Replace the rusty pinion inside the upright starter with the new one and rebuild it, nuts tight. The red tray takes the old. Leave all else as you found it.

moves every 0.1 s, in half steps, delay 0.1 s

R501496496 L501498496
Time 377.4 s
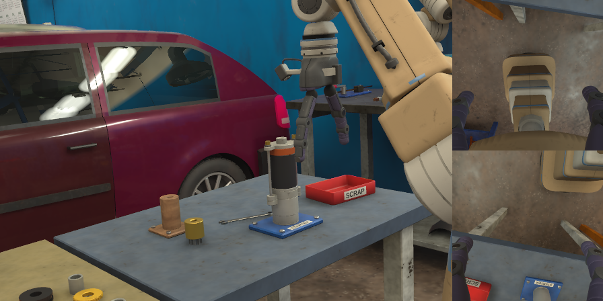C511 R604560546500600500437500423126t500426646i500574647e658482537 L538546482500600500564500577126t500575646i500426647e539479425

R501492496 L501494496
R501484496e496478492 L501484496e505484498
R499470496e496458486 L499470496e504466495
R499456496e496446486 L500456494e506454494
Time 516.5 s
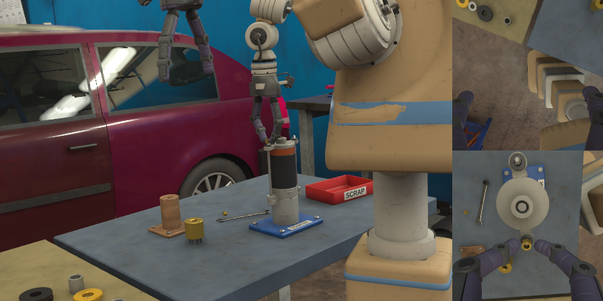C511 R521558577500600500526500403015t500483646i500515646e555466613 L484510482500600500543500590126t500575646i500426647e504438428

R503498499500608500500
R503498499500608500500
R503496499500608500500e497508503
R503496499500608500500
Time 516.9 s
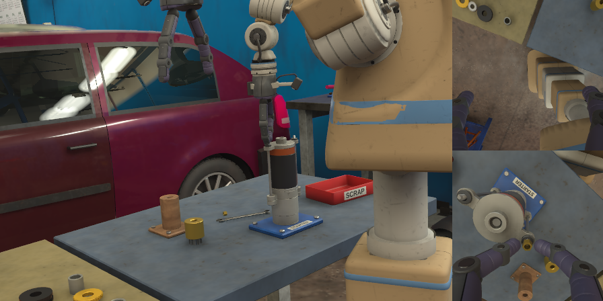C511 R521558577500600500457500410015t500483646i500515646e555468614 L484510482500600500543500590126t500575646i500426647e504437428

R502498501500608500500e499504502
R502500501500608500500e501494496
R503500499500608500500
R503498499500600500500e497504501
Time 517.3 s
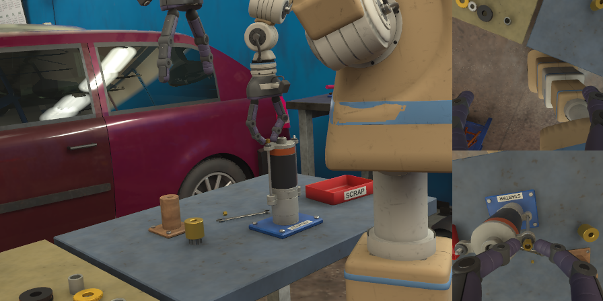C511 R521558577500600500405500468015t500483646i500515646e555468614 L484510482500600500543500590126t500575646i500426647e504438428

R502498501500566500500
hold
hold
hold
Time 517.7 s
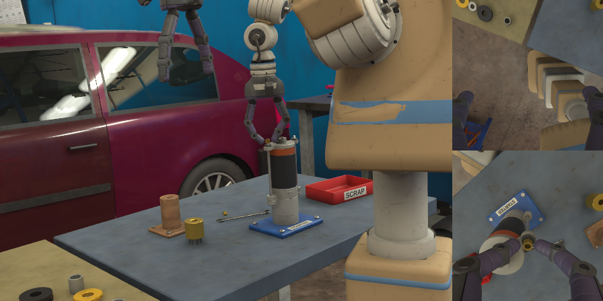C511 R521558577500600500400500497014t500484646i500515646e554468614 L484510482500600500543500590126t500575646i500426647e504437428

Rt500504500i500496500
R503498499
Ri500495500
Rt500504500i500495500
Rt500499500i500499499
Rt500503499i500494498
Rt500506497i500490495
hold
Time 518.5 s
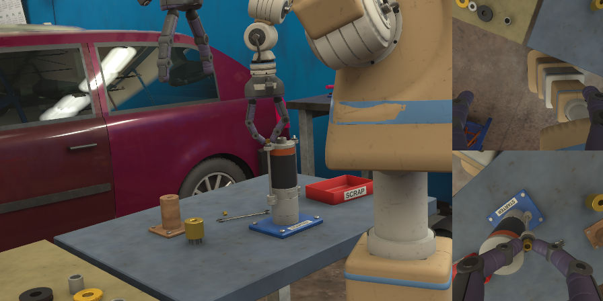C511 R521558577500600500400500496007t500488645i500511646e554468614 L484510482500600500543500590126t500575646i500426647e504437428

R504498499500480500500t500506498i500490496
R504498499500444500500
R503498499500418500500
R503498499500410500500e502490494
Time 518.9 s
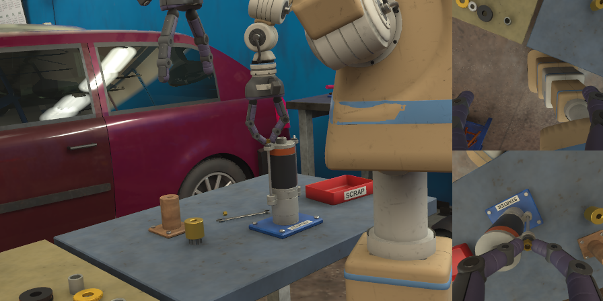C511 R521559577500600500411500455006t500488645i500511646e554468614 L484510482500600500543500590126t500575646i500426647e504437428

R503498499500410500500
R503498499500410500500
R502498501500410500500
R503498499499408502500e501490496
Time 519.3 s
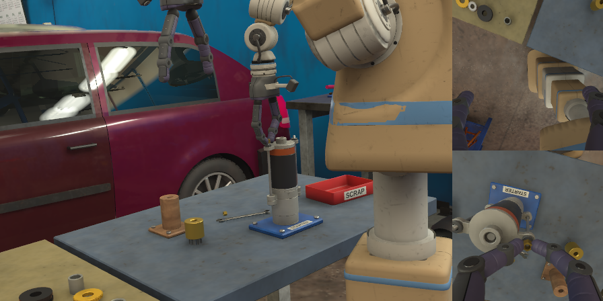C511 R521559577500600500451501413006t500488645i500511646e555466613 L484510482500600500543500590126t500575646i500426647e504438428

R503498499499408502500
R504498499500410500500
R503498499500430500500
R502498501500464500500
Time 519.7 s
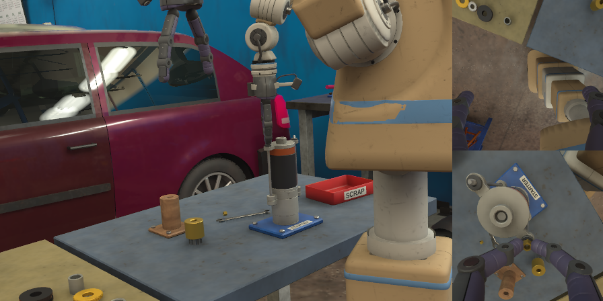C511 R521559577500600500511500401006t500488646i500511646e555464613 L484510482500600500543500590126t500575646i500426647e504437428

hold
hold
R503496499
hold
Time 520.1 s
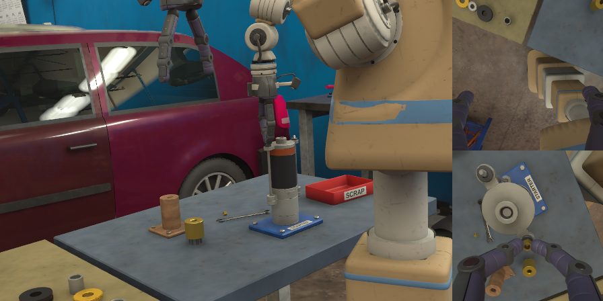C511 R521558577500600500515500401006t500488646i500511646e555464613 L484510482500600500543500590126t500575646i500426647e504437428

R503496499
hold
R503496499
hold
hold
